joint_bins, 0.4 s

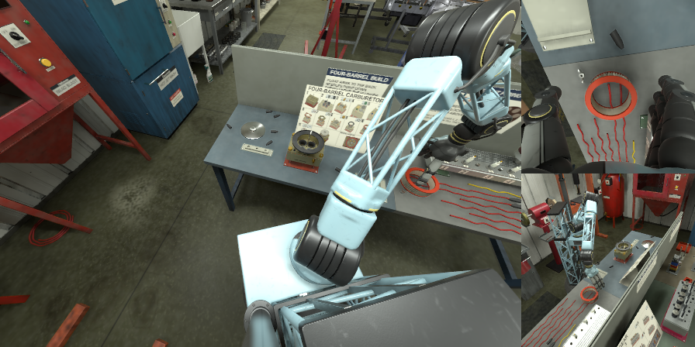R joints 42 41 -39 97 31 54 -53, 312 -647 950, 1 0 -100, 76 -65 0, 152, tips 0 -95 174, 30 94 177, 0 93 177, -30 93 177. Torso joints 476. Base. Camera 9 188 1615, 54 -12 -83, -22 -98 0

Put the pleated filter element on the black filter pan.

147 143 133 108 133 132 116 255 128 128 128 128 128 128 128 128 128 128 128 128 128 128 128 128
